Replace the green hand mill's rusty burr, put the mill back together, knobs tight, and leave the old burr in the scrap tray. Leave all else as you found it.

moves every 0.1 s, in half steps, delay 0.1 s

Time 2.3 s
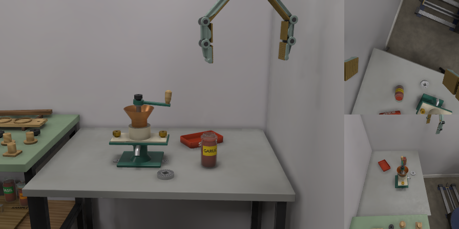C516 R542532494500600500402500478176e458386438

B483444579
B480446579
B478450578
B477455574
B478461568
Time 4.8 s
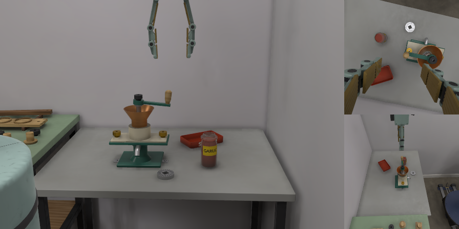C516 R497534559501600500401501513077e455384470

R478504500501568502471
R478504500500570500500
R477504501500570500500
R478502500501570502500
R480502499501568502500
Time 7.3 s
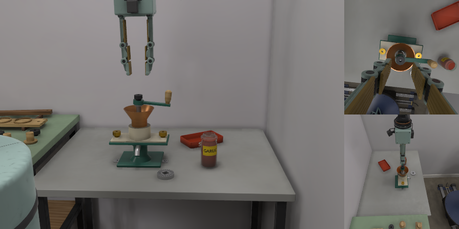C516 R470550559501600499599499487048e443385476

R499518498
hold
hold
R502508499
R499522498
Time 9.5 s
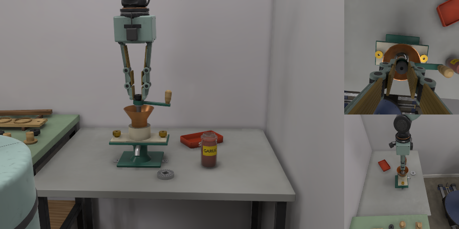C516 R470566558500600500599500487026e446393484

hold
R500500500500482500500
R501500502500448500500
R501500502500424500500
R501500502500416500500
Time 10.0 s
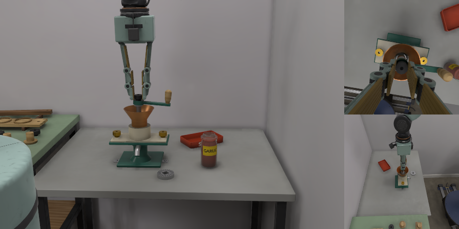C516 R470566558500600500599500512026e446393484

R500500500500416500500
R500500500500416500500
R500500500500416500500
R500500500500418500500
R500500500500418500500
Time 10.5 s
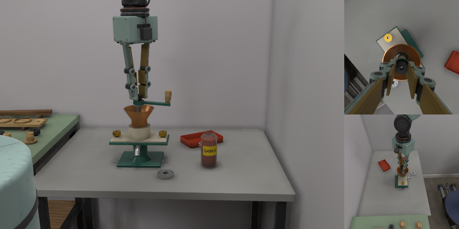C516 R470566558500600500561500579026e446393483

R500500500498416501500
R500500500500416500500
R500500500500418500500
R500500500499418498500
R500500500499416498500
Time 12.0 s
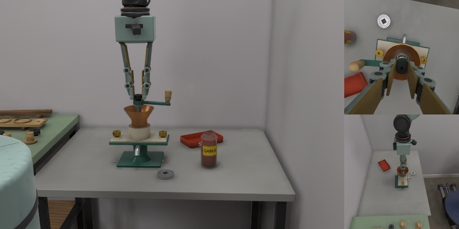C516 R470566559500600500401500488026e446393483

R502500499499418498500
R502500499499416498500
R500500500499416498500
R500500500500416500500
R502498499500418500500
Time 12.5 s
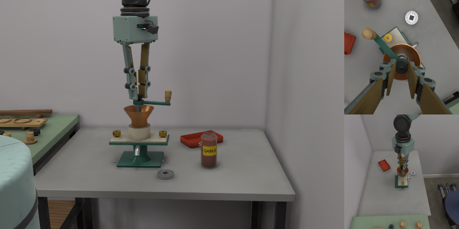C516 R470566559500600500438500422026e446394484

R502498499502418499500
R502498499499418498500
R502500499500416500500
R502498499502416499500
R502498499500416500500
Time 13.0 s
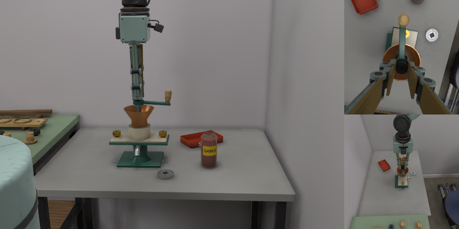C516 R470566559499600500511500401026e446393484

R500498500501418497500
R502498499502418499500
R501498502500416500500
R503498501498418501511
R501500502500442500500
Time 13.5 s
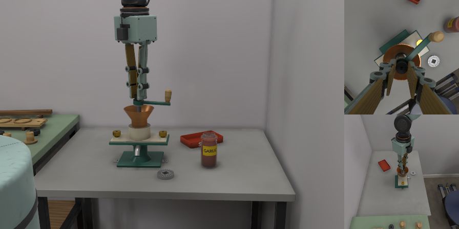C516 R470566558500600499578500437026e446393484

R500500500502474499500
hold
R500498500
hold
hold
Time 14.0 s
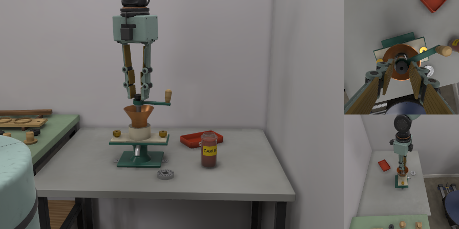C516 R470566559500600500588500453037e446393483

R500500500500536500500
R500502500500570500500
R500500500500584500500
R500500500500584500500
R500500500500584500500
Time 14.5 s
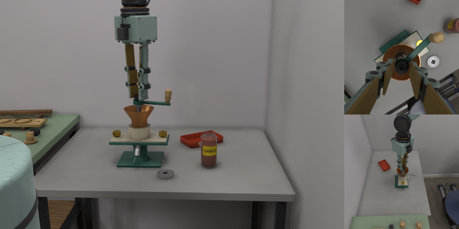C516 R470566559500600500555500417037e446393483

R500500500500582500500
R500500500500582500500
R500500500500584500500
R500500500500584500500
R500500500500582500500
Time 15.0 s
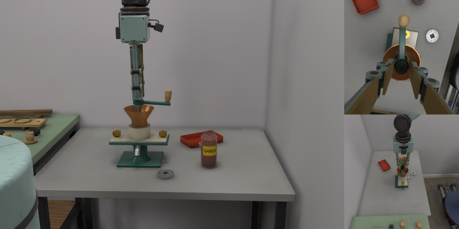C516 R470566559500600500473500404037e446393483

R500500500500582500500
R500500500500584500500
R500500500500582500500
R500500500500582500500
R500500500500584500500
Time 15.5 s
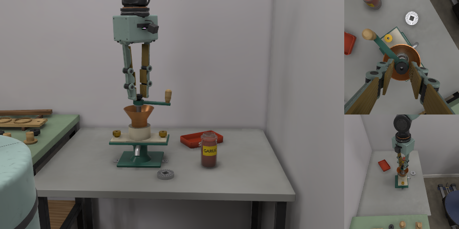C516 R470566559500600500417500444037e446393483

R500500500500584500500
R500500500500582500500
R500502500500582500500
R500500500500582500500
R500500500500582500500
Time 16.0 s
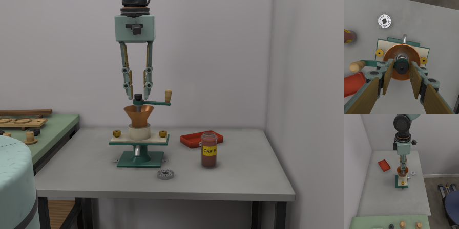C516 R470566559500600500402500519037e446393484

R500500500500584500500
R500500500500584500500
R500500500500582500500
R500500500500582500500
R500500500500584500500
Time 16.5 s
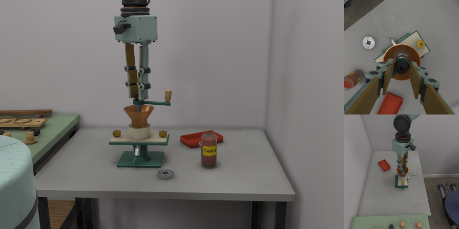C516 R470566559500600500443500582037e446393484

R500500500500584500500
R500500500500582500500
R500500500500582500500
R500500500502582499500
R500500500502584499500
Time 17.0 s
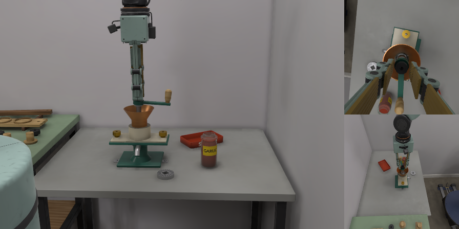C516 R470566559500600500518500598037e446393483

R500500500500584500500
R500500500500582500500
R500500500500582500500
R499500498500582500500
R500500500500582500500
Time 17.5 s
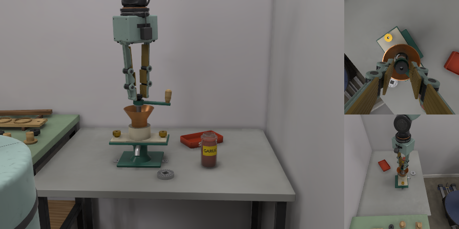C516 R470566558500600500586500550037e446393483

R500500500500584500500
R500500500500584500500
R500500500500572500500
R500500500500540500500
hold
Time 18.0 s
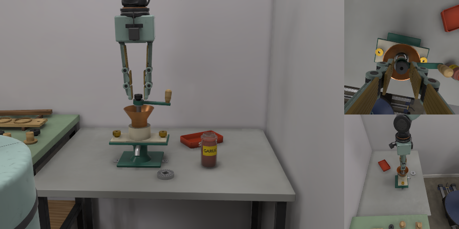C516 R470566558500600500599500489037e446393484

R500500500500500500500
R500500500500500500463
hold
hold
hold
hold
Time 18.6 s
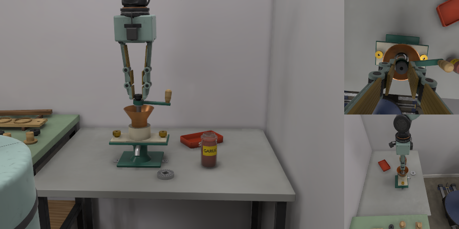C516 R470566558500600500599500487025e446393484

hold
hold
hold
R500500500500466500500
R500500500500430500500
R500500500500416500500
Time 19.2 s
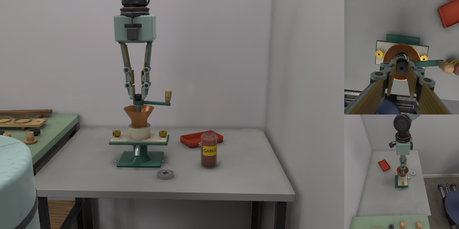C516 R470566558500600500599500513024e446393484

R500500500500416500500
R500500500500418500500
R500500500500418500500
R500500500500416500500
R500500500500416500500
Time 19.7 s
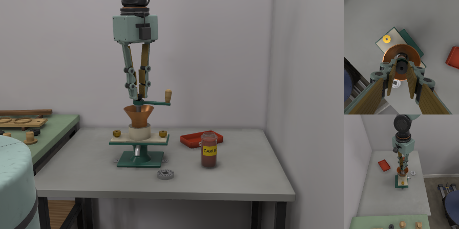C516 R470566558500600500567500574024e446393483

R500500500500418500500
R500500500500418500500
R500500500500418500500
R500500500500416500500
R500500500500416500500
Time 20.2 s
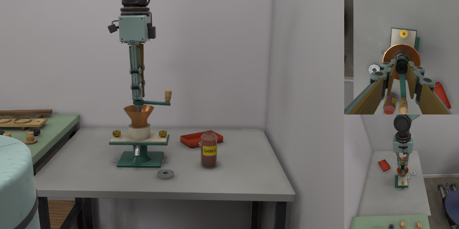C516 R470566559500600500488500599024e446393483

R500500500500418500500
R500500500500418500500
R500500500500416500500
R500500500500416500500
R500500500500418500500
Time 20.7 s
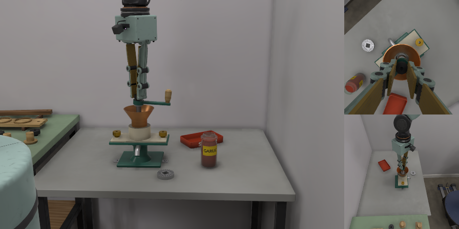C516 R470566559500600500426500568024e446393483

R500500500499418498500
R500500500500416500500
R500500500500416500500
R500500500499418498500
R500500500500418500500
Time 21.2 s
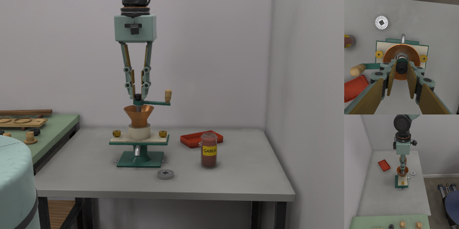C516 R470566559500600500400500496024e446393483

R500500500500416500500
R500500500500416500500
R500500500499418498500
R502500499500418500500
R500500500500416500500
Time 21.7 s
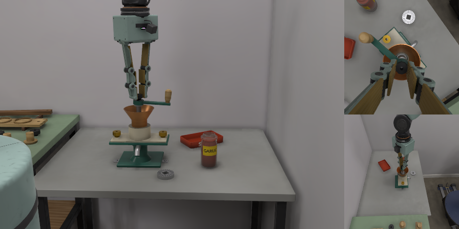C516 R470566559500600500437500422024e446393483

R500500500500416500500
R500500500499416498500
R502500499500416500500
R500500500500418500500
R500500500500418500500
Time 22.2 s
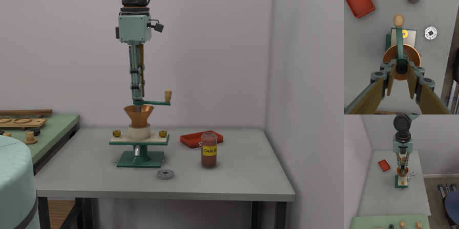C516 R470566559500600500503500400024e446393483

R500500500502418499500
R502500499500416500500
R500500500500416500500
R500500500500416500500
R500500500500428500512
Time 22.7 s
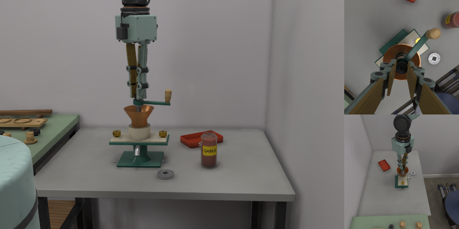C516 R470566558500600500573500431024e446393483

R500500500500460500500
hold
R500500500500498500500
R500500500500500500500
R500500500
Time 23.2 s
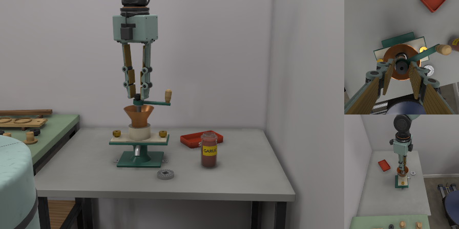C516 R470566558500600500588500453037e446393483

hold
hold
R500500500500534500500
R500500500500570500500
R500500500500584500500
R500500500500584500500
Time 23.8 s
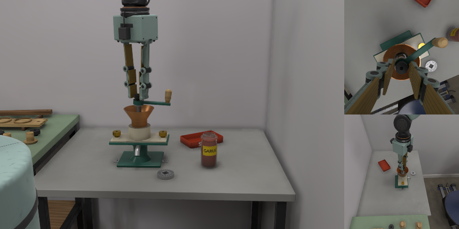C516 R470566558500600500562500422037e446393483

R500500500500584500500
R500500500500582500500
R500500500500582500500
R500500500500582500500
R500500500500582500500
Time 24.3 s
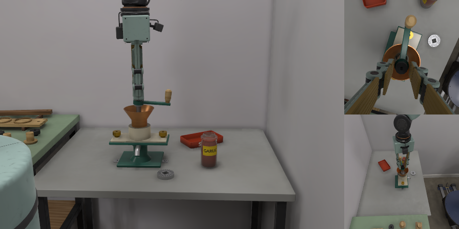C516 R470566558500600500497500400037e446393483

R500500500500584500500
R500500500500584500500
R500500500500584500500
R500500500500584500500
R500500500500582500500
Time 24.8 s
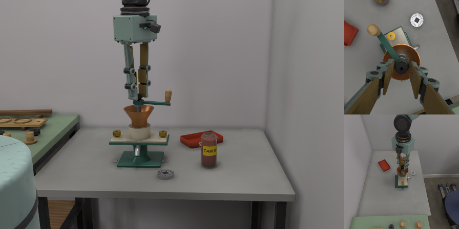C516 R470566558500600500427500432037e446393483

R500500500500582500500
R500500500500582500500
R500500500500582500500
R500500500500584500500
R500500500500582500500
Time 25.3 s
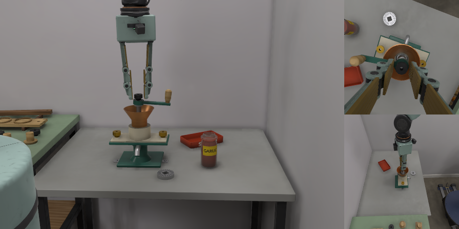C516 R470566558500600500400500503037e446393483

R500500500500582500500
R500500500500582500500
R500500500500584500500
R500500500500584500500
R500500500500582500500
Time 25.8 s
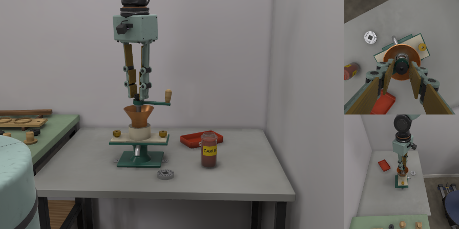C516 R470566558500600500432500573037e446393483

R500500500500582500500
R500500500500584500500
R500500500500582500500
R500500500500582500500
R500500500500582500500
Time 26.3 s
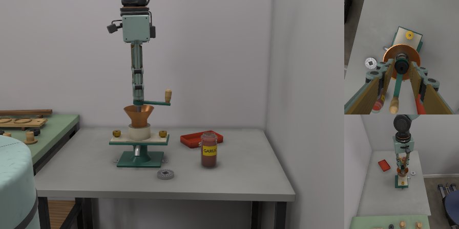C516 R470566558500600500502500600037e446393483

R500500500500582500500
R500500500502584499500
R500500500502584499500
R500500500500582500500
R501500502500582500500
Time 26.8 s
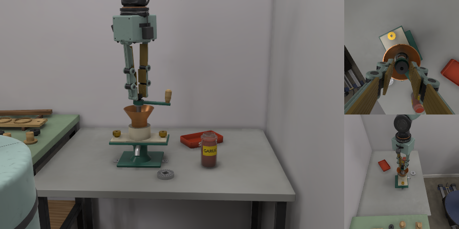C516 R470566558501600500573500569037e446393483

R500500500500582500500
R500500500500584500500
R500500500500584500500
R500500500500572500500
R500500500500540500500
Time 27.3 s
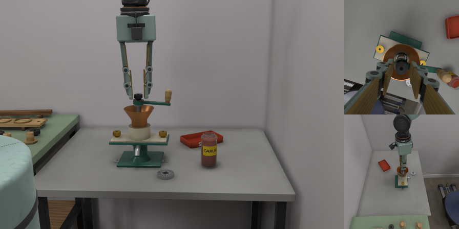C516 R470566559500600499600500498037e446393483

R500500500500512500500
hold
R500500500502500499463
hold
hold
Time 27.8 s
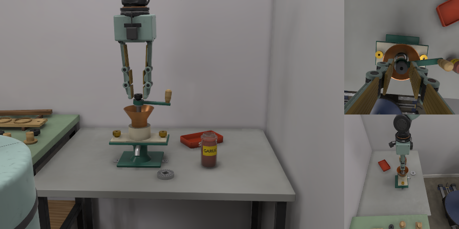C516 R470566559501600500599499487036e446393483

hold
hold
hold
hold
hold
R500500500500464500500
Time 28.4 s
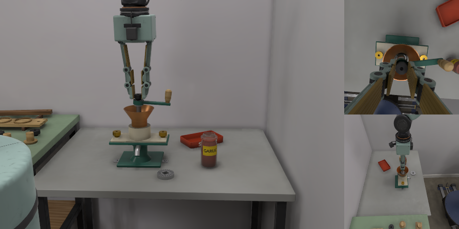C516 R470566559501600500599499487026e446393483

R500500500498430501500
R500500500498418501500
R500500500500418500500
R502500499500416500500
R502500499500416500500
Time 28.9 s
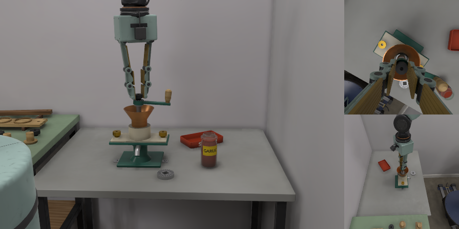C516 R470566559500600500587500549026e446393483

R500500500500416500500
R500500500500418500500
R500500500499418498500
R502500499499418498500
R500500500499416498500
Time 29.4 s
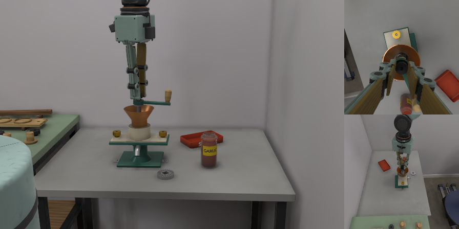C516 R470566559500600500527500596026e446393483

R500500500500416500500
R500500500500416500500
R502500499499418498500
R500500500499418498500
R500500500500418500500
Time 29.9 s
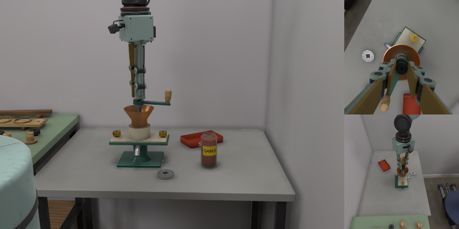C516 R470566558500600500451500587026e446393483

R500500500500416500500
R500500500499416498500
R500500500499418498500
R500500500500418500500
R500500500499418498500
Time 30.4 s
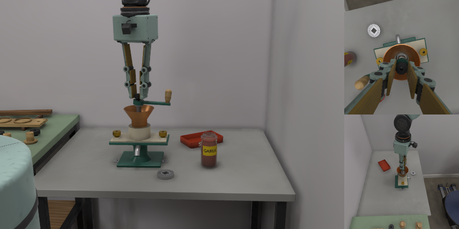C516 R470566558500600500404500527026e446393483

R500500500499416498500
R500500500500416500500
R500500500500418500500
R500500500500418500500
R500500500500418500500
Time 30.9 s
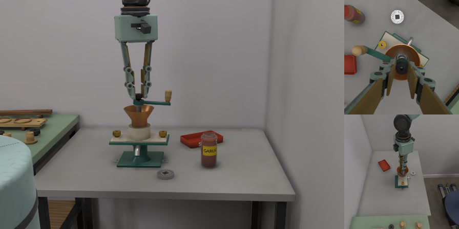C516 R470565558500600500417500445026e446393483

R500500500500418500500
R500500500500416500500
R500500500500416500500
R500500500500416500500
R500500500500416500500
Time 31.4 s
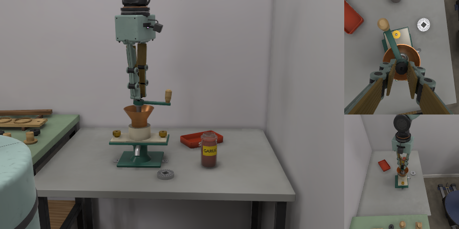C516 R470565559500600500472500404026e446393483

R500498500500418500500
R500498500500418500500
R500496500500418500500
R500494500500418500500
R500494500500416500500
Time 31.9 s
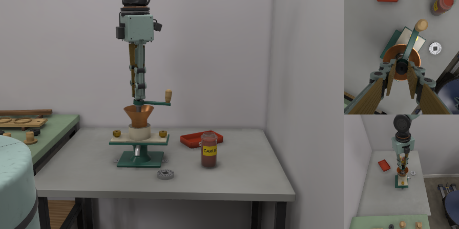C516 R470565559500600500548500412026e446393483

R500492500500416500500
R500492500500428500500
R500492500500458500500
hold
hold
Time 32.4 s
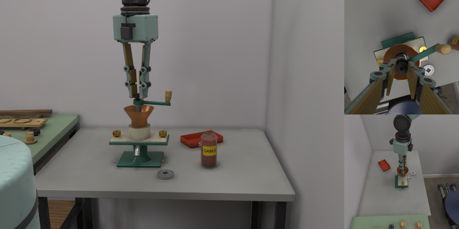C516 R470565559500600500588500453026e446393483

R500496500
R500498500500500500510
R500500500
hold
hold
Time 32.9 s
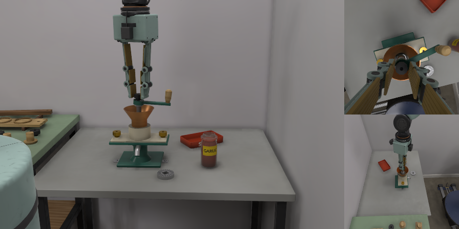C516 R470565559500600500588500453036e446393483

hold
hold
R499500498500534500500
R499500498500566500500
R500500500500578500500
R501500502500580500500
